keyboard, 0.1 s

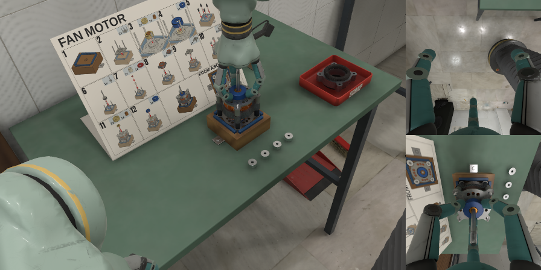R 37 553 664, 0 100 1, 16 1 -99, 34, tips 0 -25 146, 22 12 147, -21 12 146. L -127 444 124, 0 100 0, 35 0 94, 142, tips 0 82 147, 71 -41 147, -71 -41 147. Base. Camera 676, -5 72 69, 100 7 0

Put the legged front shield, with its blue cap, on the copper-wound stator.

R> r2 z2 thumb 0 -6 1 index 7 4 2 middle -7 4 2
